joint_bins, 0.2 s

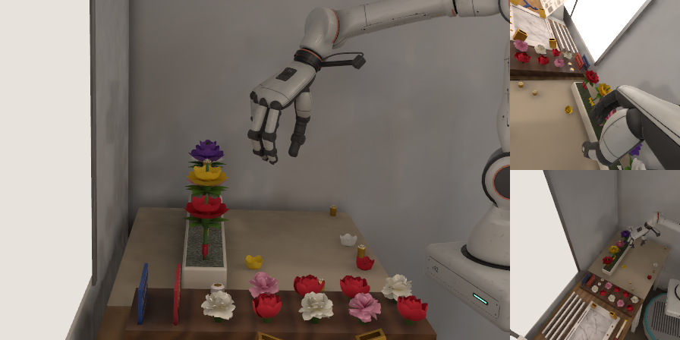R joints 41 -3 109 15 69 -99, 492 -229 228, -2 -8 -100, 92 39 -5, 51, tips 21 30 177, 34 103 178, 9 102 178, -14 58 94, -30 55 85. Torso joints 430. Base. Camera 1029 1157 553, -32 -92 -24, -95 31 5

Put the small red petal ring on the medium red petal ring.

130 120 149 134 138 88 96 128 128 128 128 128 128 128 128 128 128 128 128 128 128 128 128 128 128 128
